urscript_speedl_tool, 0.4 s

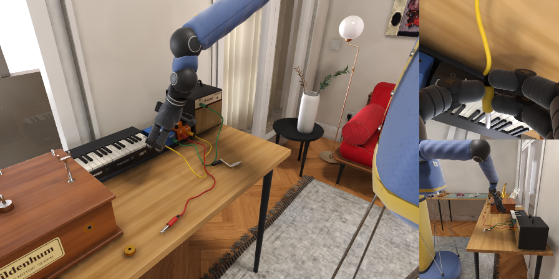R -174 458 808, -39 91 17, -26 7 -96, 4, tips 0 -16 158, 15 8 160, -15 13 160. Base. Camera 1355, 0 48 88, 100 0 0

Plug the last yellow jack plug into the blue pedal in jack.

speedl(in_tool([0.098, -0.143, 0.051, 0.40, 0.54, 0.67]), a=5)
rq_move(255)
set_thumb([0.000, 0.000, 0.000])
set_index([0.000, 0.000, 0.000])
set_middle([0.000, 0.000, 0.000])
set_base([0.000, 0.000, 0.000])
